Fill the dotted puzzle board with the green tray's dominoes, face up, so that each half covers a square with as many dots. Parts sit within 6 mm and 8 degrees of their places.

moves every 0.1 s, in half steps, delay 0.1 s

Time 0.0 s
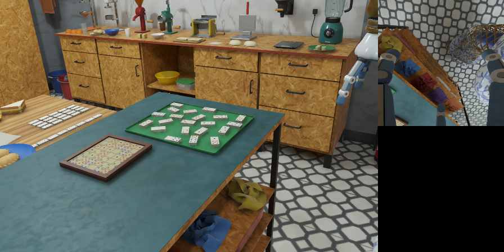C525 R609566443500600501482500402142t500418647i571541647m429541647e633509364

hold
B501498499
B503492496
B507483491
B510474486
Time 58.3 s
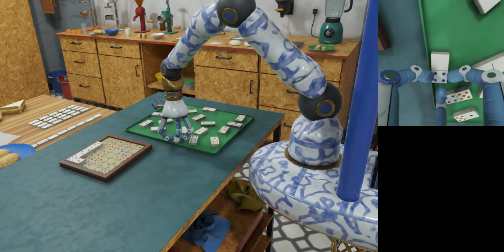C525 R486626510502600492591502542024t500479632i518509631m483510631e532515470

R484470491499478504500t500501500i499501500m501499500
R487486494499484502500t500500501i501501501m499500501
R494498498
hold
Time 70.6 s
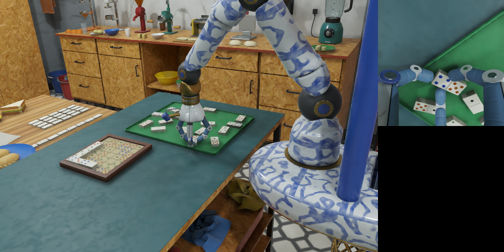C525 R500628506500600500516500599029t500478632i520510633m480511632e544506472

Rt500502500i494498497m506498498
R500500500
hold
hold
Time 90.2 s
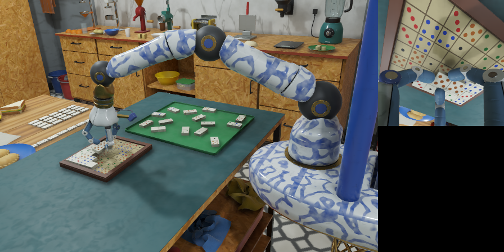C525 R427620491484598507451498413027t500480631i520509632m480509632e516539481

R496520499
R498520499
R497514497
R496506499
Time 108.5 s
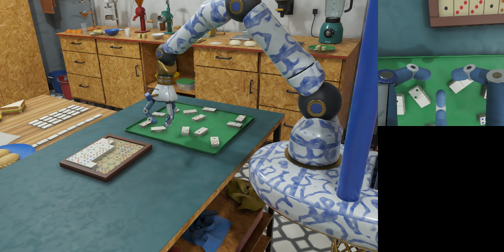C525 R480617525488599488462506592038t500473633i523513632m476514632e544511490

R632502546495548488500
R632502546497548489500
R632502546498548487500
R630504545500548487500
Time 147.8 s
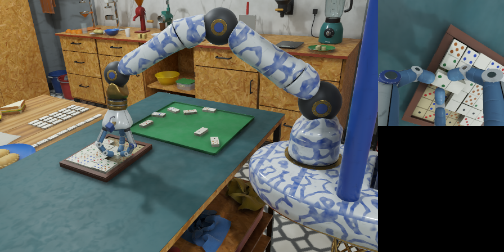C525 R441621474489598484415499552026t500480631i520509633m480509633e522527477

R499514502
R498514499
R497510501
R497504503
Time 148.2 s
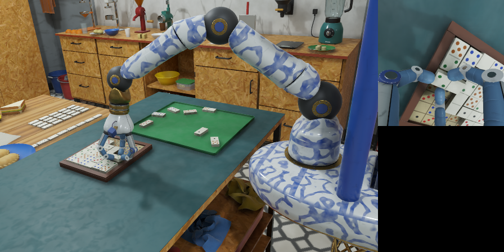C525 R441623475487598486414496551026t500480631i520509633m480509633e522527477

R497504501
R498508499
R499506497
R497502495
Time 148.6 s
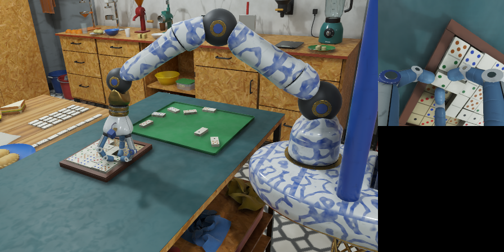C525 R440625475487598486414496551026t500480631i520509633m480509633e522528477

Rt500498501i496501498m504500498
Rt500495501i500503499m500503499
Rt500493502i503505500m497504500
Ri504504500
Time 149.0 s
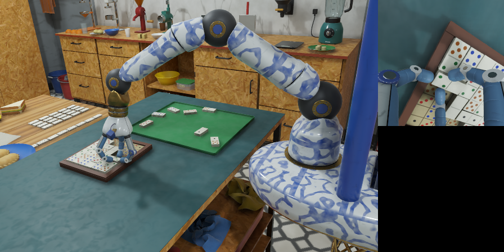C525 R440625474487598486414496551030t500477631i520510632m480511632e521528477

Rm497503501
Rm498501500
hold
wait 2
R500492500
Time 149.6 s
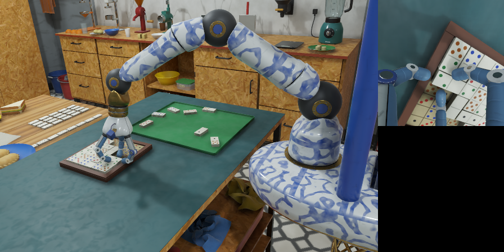C525 R440625474487598486414496551039t500473633i524514632m476513632e521528477

R502484501
R505472506
R507464517502502501500
R518470543503504499500
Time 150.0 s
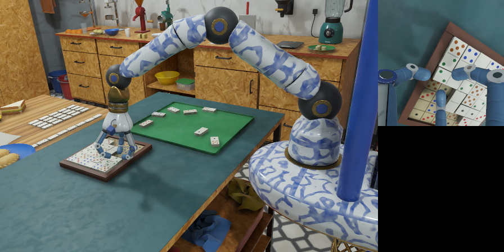C525 R441621475487598486414496551039t500473633i524514632m476513632e522526477

R530482572501506496500i499500500
R539488602502508494500
R548492620504508493500
R554496628504508493500
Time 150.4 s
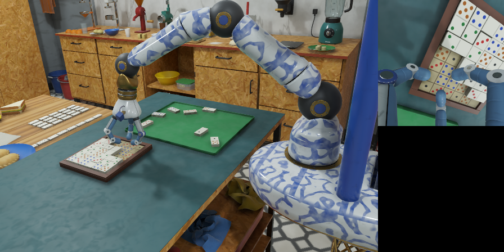C525 R447617493489599488417497555038t500473633i523514632m476513632e527523482

R555500633504510495500
R555502633504510495500
R553504630506510494500
R553504630506510494500
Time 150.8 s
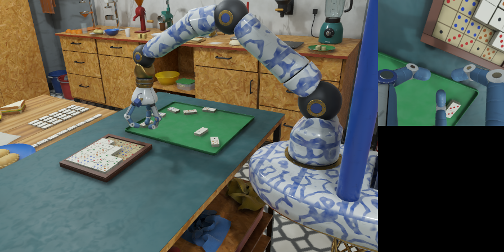C525 R459617521492599492421499561038t500473633i523514632m476513632e531523492

R553504632506510494500
R555502633506510495500
R553504630506510495500
R552508628506510495500
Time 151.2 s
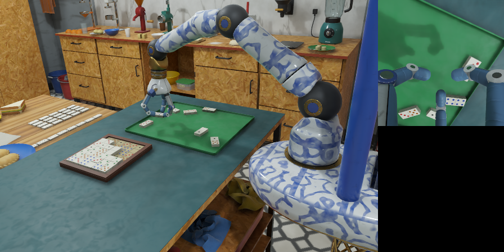C525 R470617549496600496425499567038t500473633i523514632m476513632e534528504

R551512625506508494500
R544514608506508495500
R534516584503506497500
R521516553503504499500
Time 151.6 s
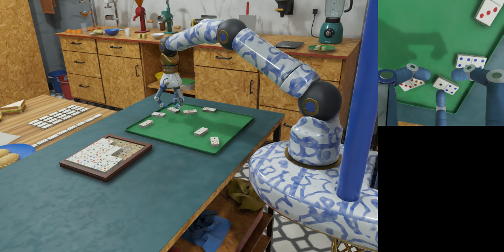C525 R480620574499600499430500571038t500473633i523514632m476513632e535539516

R511514526503502499500
R504508508
hold
hold
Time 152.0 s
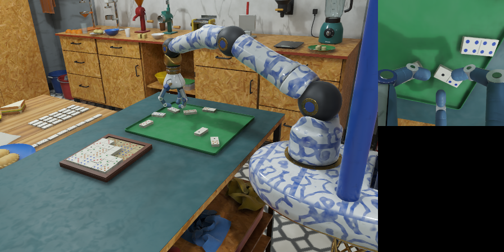C525 R482623579500600500431500572038t500473633i523514632m476513632e536545520

hold
R499508502502500501500
R499518502
R500522500
R500520500t500503500i498498500m502499500
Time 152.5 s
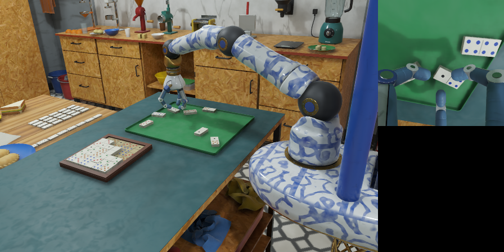C525 R482624580500600501431499572038t500473633i523514632m476513632e535545520

R500514500t500505500i496497500m504498500
R500508500m504498500
Rt500504500i496498500m504498500
Rt500503500m504498500
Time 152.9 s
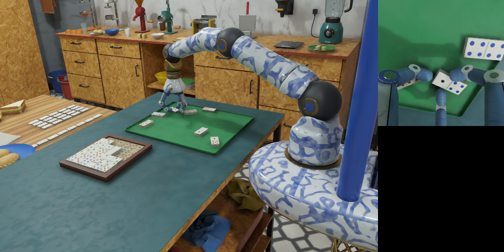C525 R482628580500600501431499572031t500477633i520511632m479512632e535546520

R500500500t500500499i497499499m502499499
Rt500500498i495498497m504498497
hold
hold
hold
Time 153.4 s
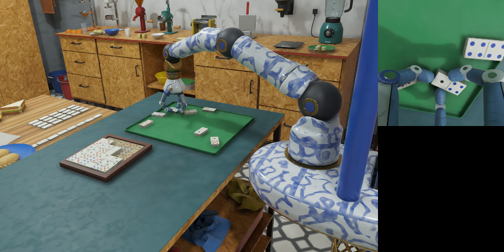C525 R482628580500600501431499572028t500479631i520510632m479510632e535546520

R500494500
R501488498
R498472493500502500500
R492460485500506500500
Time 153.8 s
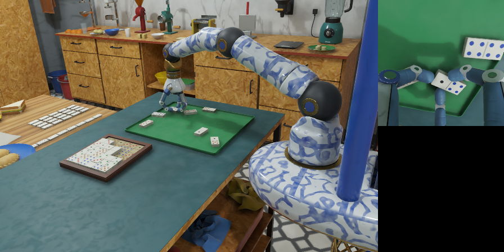C525 R482627580500600501431499572028t500479631i520510632m479510632e535546520

R481462460499516502500
R470472434499526502500
R458478407501534504500
R449482390499542504500
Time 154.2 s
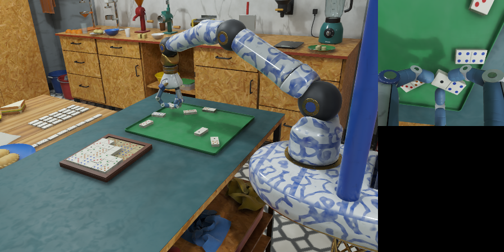C525 R478620572499600501439499579028t500479631i520510632m479510632e535538514

R445486382499546504500
R444490379498546506500
R444492379496546505500
R444494379496546505500
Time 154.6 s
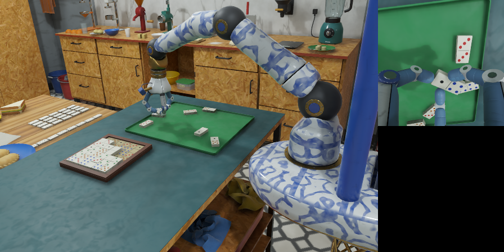C525 R467617547495600501468497595028t500479631i520510632m479510632e531527499

R444494379496548505500
R444494379496548505500
R445494380494546505500
R445496380494546505500
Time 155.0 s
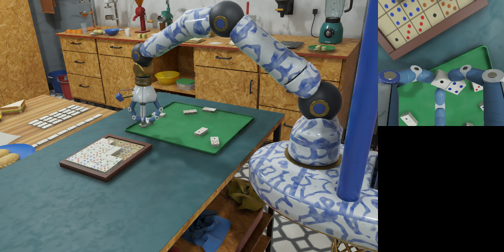C525 R455615521492600501502499600028t500479631i520510632m479510632e527524484

R445500382496546505500
R446504386496544505500
R453510403494538505500
R465512424494530505500
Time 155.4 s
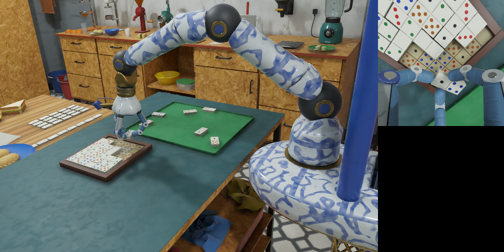C525 R443616495489599501535503594028t500479631i520510632m479510632e523525470

R480514452497518503500
R488514477499508502500
R495510494
R500504500500502500500
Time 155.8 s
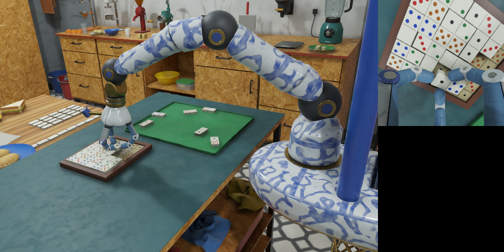C525 R438619484487599501549506587028t500479631i520510632m479510632e520528464

hold
hold
hold
R500508500505500497500
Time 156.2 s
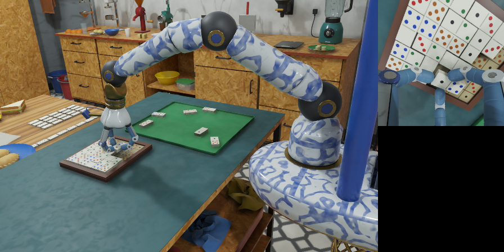C525 R438619484487599501550506587028t500479631i520510632m479510632e520528464

R500516500508500494500
R498520499508498496500
R498520499
R496512499500500500500
